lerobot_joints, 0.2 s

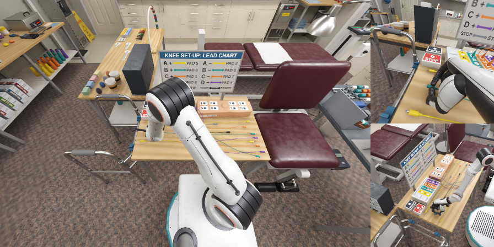R joints -44 45 115 43 -31 30, 539 435 26, 7 43 -90, 99 -13 1, 0, tips 25 53 154, 26 79 156, 9 63 91, -14 58 82, -31 59 74. Torso joints 567. Base. Head 0 54. Camera 14 158 864, 58 0 -81, 0 -100 0
{"j1.pos": -44.4, "j2.pos": 44.8, "j3.pos": 114.8, "j4.pos": 43.3, "j5.pos": -31.1, "j6.pos": 30.0, "grip.pos": 0, "thumb_x.pos": 24.8, "thumb_y.pos": 53.0, "thumb_z.pos": 154.0, "index_x.pos": 26.1, "index_y.pos": 78.6, "index_z.pos": 155.9, "middle_x.pos": 9.4, "middle_y.pos": 63.4, "middle_z.pos": 91.2, "ring_x.pos": -14.4, "ring_y.pos": 58.3, "ring_z.pos": 82.2, "little_x.pos": -30.8, "little_y.pos": 58.7, "little_z.pos": 74.2, "t1.pos": 567.4, "forward.pos": 0.0, "left.pos": 0.0, "turn_left.pos": 0.0, "pan.pos": 0.1, "tilt.pos": 54.5}

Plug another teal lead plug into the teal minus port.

{"j1.pos": -45.0, "j2.pos": 41.3, "j3.pos": 114.8, "j4.pos": 52.9, "j5.pos": -27.9, "j6.pos": 16.1, "grip.pos": 0, "thumb_x.pos": 25.9, "thumb_y.pos": 60.9, "thumb_z.pos": 150.2, "index_x.pos": 28.1, "index_y.pos": 71.1, "index_z.pos": 152.2, "middle_x.pos": 9.4, "middle_y.pos": 63.7, "middle_z.pos": 89.7, "ring_x.pos": -14.4, "ring_y.pos": 59.8, "ring_z.pos": 79.7, "little_x.pos": -30.4, "little_y.pos": 58.9, "little_z.pos": 72.9, "t1.pos": 567.4, "forward.pos": 0.0, "left.pos": 0.0, "turn_left.pos": 0.0, "pan.pos": 0.0, "tilt.pos": 54.5}
